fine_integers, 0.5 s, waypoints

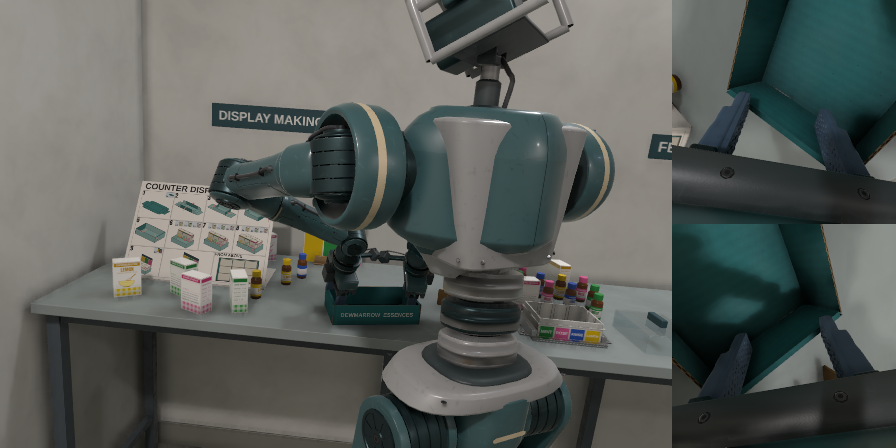R 404 -164 46, 49 -22 -84, 76 -36 54, 65. L 457 28 48, 51 -6 -86, -86 8 -51, 62. Base. Camera -551 519 482, 88 -42 -21, -42 -91 7
40435,-16427,4619,22258,14130,4201,6476,45655,2834,4826,-18399,20260,-5710,6219,0,0,0

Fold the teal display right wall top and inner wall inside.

40386,-16463,3545,22576,14257,3774,6223,45651,2728,3420,-18459,20268,-5369,6174,-5,5,1
